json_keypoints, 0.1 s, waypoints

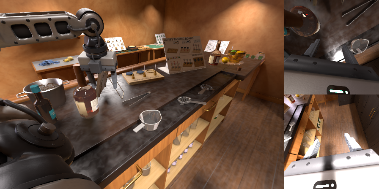R 530 -232 247, 84 12 -53, 14 -99 0, 76. L 284 483 175, 13 16 -98, 72 -69 -1, 69. Base. Head 48 30. Camera 100 67 381, 58 64 -50, 74 -67 0
{"right": {"points": [428.9, -246.1, 310.4, 523.2, -184.4, 246.9, 536.3, -280.0, 246.8]}, "left": {"points": [268.1, 463.8, 292.1, 316.2, 451.6, 174.1, 252.0, 513.4, 175.2]}, "base": [0.0, 0.0, 0.000], "head": [0.837, 0.523]}

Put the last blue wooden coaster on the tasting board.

{"right": {"points": [429.3, -246.1, 310.6, 524.0, -185.2, 247.0, 536.5, -280.8, 247.2]}, "left": {"points": [268.2, 464.4, 292.7, 316.3, 452.3, 174.7, 252.1, 514.1, 175.8]}, "base": [-98.9, 0.1, -0.002], "head": [0.834, 0.523]}
